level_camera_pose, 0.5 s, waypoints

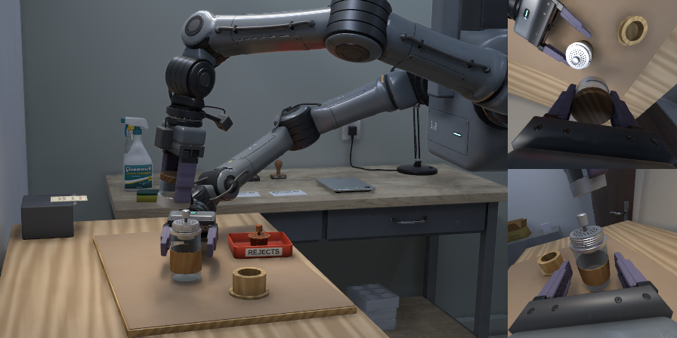R -124 424 1419, -2 17 -98, -100 0 2, 78. L -138 296 1343, -14 99 -2, 47 4 -88, 60. Base. Camera 1544, 0 19 98, 100 -1 0
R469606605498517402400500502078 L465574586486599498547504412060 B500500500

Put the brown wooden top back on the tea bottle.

R469608599498518402400500502078 L469574600500600500557500418050
